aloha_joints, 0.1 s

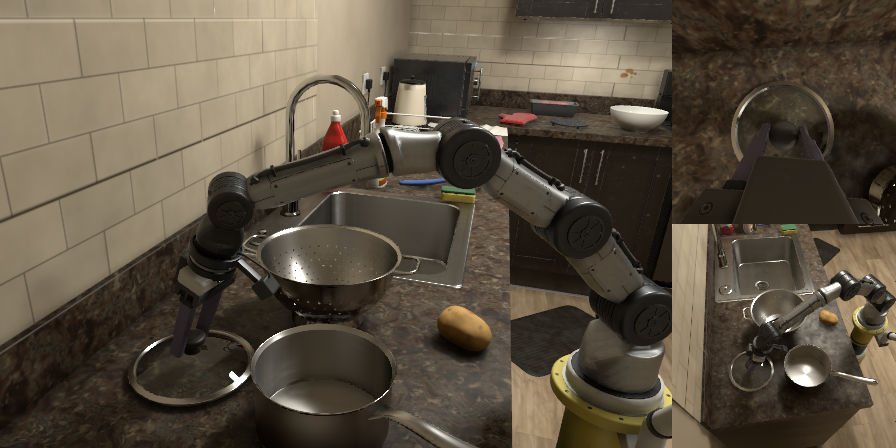R joints -24 43 8 57 -13 56 39, 607 215 51, 34 -6 -94, -17 -98 0, 40. Camera 233 782 491, 26 -89 -37, -96 -29 3
[-0.410, 0.754, 0.131, 0.990, -0.227, 0.980, 0.685, 0.50]

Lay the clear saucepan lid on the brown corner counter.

[-0.410, 0.754, 0.132, 0.991, -0.227, 0.978, 0.685, 0.75]
